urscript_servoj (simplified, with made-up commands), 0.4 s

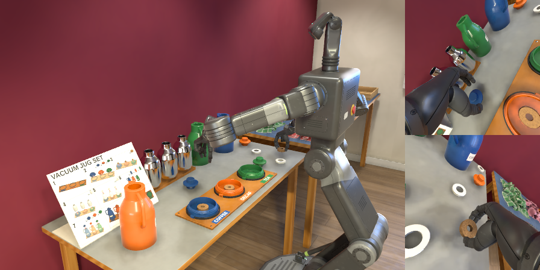R joints -19 59 -10 109 20 -47 53, 347 -416 47, 0 0 -100, 97 -25 0, 43, tips 15 16 124, 23 75 125, 7 74 125, -10 41 58, -22 41 53. L joints 67 53 -88 106 52 -46 35, 479 178 165, 0 0 -100, -87 50 0, 56, tips 15 -11 124, 24 -82 125, 6 -82 126, -10 -40 66, -22 -39 59. Torso joints 369. Base. Camera -417 1425 811, 56 -76 -33, -81 -59 -2
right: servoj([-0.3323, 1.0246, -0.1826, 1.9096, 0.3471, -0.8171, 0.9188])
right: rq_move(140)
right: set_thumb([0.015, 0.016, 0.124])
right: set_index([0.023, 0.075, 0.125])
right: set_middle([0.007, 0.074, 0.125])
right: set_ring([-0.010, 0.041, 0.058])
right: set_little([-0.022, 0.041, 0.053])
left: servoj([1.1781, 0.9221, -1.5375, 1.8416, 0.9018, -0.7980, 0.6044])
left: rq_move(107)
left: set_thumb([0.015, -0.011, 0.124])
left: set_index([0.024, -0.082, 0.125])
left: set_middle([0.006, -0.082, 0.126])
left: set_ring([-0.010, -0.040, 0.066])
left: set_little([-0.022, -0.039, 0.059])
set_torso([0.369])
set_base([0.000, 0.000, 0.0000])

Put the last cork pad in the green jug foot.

right: servoj([-0.1730, 0.9135, -0.3316, 2.1077, 0.2666, -1.0657, 0.8703])
right: rq_move(179)
right: set_thumb([0.015, 0.024, 0.124])
right: set_index([0.023, 0.070, 0.124])
right: set_middle([0.007, 0.070, 0.124])
right: set_ring([-0.010, 0.042, 0.058])
right: set_little([-0.021, 0.040, 0.053])
left: set_thumb([0.016, -0.011, 0.124])
left: set_index([0.024, -0.081, 0.125])
left: set_little([-0.021, -0.040, 0.058])
set_base([0.000, 0.000, 0.0002])
